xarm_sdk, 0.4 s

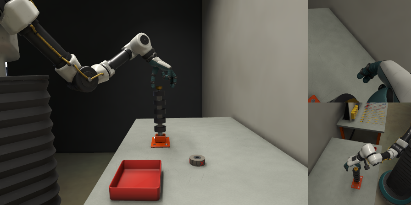R 601 -260 285, 0 0 -100, 84 -55 0, 80, tips 15 -1 124, 24 95 126, 7 94 125, -10 41 65, -22 40 59. Base. Camera -146 -886 344, 73 67 -14, 67 -74 -3
arm.set_servo_cartesian([601.1, -260.1, 284.8, -179.9, -0.1, 56.7])
arm.set_gripper_position(711)
arm.move_thumb(15.1, -0.8, 124.3)
arm.move_index(23.9, 94.6, 125.5)
arm.move_middle(6.8, 94.5, 125.4)
arm.move_ring(-9.8, 40.6, 65.2)
arm.move_little(-21.8, 39.6, 58.8)
base.move(0.0, 0.0, 0.0)

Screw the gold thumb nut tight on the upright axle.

arm.set_servo_cartesian([603.2, -261.6, 285.3, -180.0, -0.2, 56.7])
arm.set_gripper_position(714)
arm.move_thumb(15.2, -0.7, 124.4)
arm.move_index(24.0, 94.5, 125.6)
arm.move_middle(6.7, 95.0, 125.1)
arm.move_ring(-9.8, 40.6, 66.2)
arm.move_little(-20.8, 38.6, 60.0)
base.move(0.2, 0.0, 0.0)
